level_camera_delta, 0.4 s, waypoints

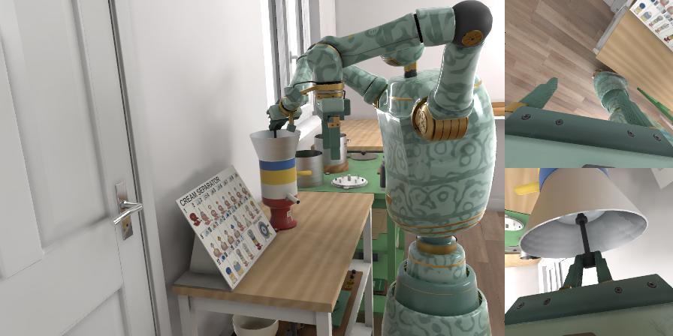R 63 279 1733, -33 60 73, -91 0 -42, 22. L 165 238 1092, 0 100 0, 0 0 100, 110. Base. Camera 662, -2 24 97, 100 8 0

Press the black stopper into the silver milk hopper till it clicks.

R500518501499500500478 L500500500 B500500500
